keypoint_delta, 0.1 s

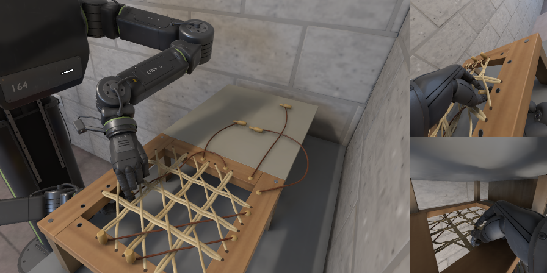R -146 405 339, 57 -64 -53, 82 35 46, 1, tips 12 31 105, 13 50 105, 6 38 53, -9 35 48, -18 35 43. L -138 377 346, 13 97 -22, -37 25 89, 3, tips 13 -28 105, 14 -49 106, 5 -38 53, -8 -35 48, -18 -34 43. Base. Camera 1261, 2 56 83, 100 -3 0

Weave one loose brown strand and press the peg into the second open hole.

R500500500497498498504501502t500497500i500501500m500500502r500500501l500500501 L500500500502499496498501504t501491497i501509496m500500500r500500500l500501501 B500500500
